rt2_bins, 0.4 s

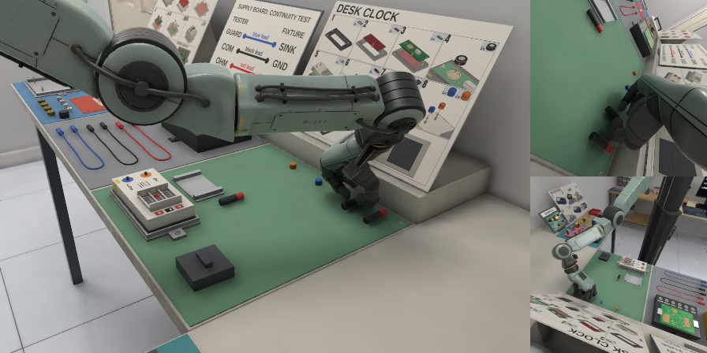R 543 531 9, 22 29 -93, -88 48 -6, 7, tips 22 38 128, 24 75 130, 8 53 89, -13 48 79. Base. Camera 712 -220 439, -38 80 -45, 90 43 0

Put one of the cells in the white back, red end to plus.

0 128 128 123 128 128 128 254 128 130 128 129 123 128 128 128 128 128 128 128 128 128 128
